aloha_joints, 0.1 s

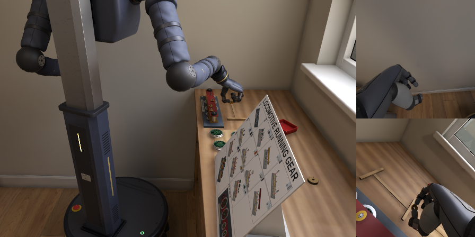R joints -38 28 15 117 -4 -64 67, 288 -477 838, 2 -3 -100, 56 -83 3, 5, tips 18 31 106, 19 59 108, 7 44 69, -10 41 61, -21 40 55. L joints -46 -8 11 114 -27 -39 50, 204 317 749, 0 0 -100, -70 -72 0, 10, tips 15 -29 124, 15 -64 126, 6 -44 74, -10 -40 66, -22 -39 59. Torso joints 823. Base. Camera -894 -719 1418, 80 34 -49, 40 -92 1
[-0.796, -0.142, 0.194, 1.988, -0.470, -0.681, 0.867, 0.10, 0.015, -0.029, 0.124, 0.015, -0.064, 0.126, 0.006, -0.044, 0.074, -0.010, -0.040, 0.066, -0.022, -0.039, 0.059, -0.665, 0.495, 0.268, 2.048, -0.067, -1.120, 1.174, 0.05, 0.018, 0.031, 0.106, 0.019, 0.059, 0.108, 0.007, 0.044, 0.069, -0.010, 0.041, 0.061, -0.021, 0.040, 0.055, 0.823, 0.000, 0.000, 0.000]

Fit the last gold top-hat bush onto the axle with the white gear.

[-0.795, -0.141, 0.195, 1.987, -0.470, -0.680, 0.867, 0.10, 0.015, -0.029, 0.124, 0.015, -0.064, 0.125, 0.006, -0.044, 0.074, -0.010, -0.040, 0.066, -0.021, -0.039, 0.059, -0.547, 0.473, 0.162, 2.052, -0.109, -1.200, 1.148, 0.02, 0.017, 0.033, 0.105, 0.019, 0.056, 0.107, 0.007, 0.044, 0.068, -0.010, 0.041, 0.061, -0.021, 0.040, 0.055, 0.823, 0.000, 0.000, 0.000]
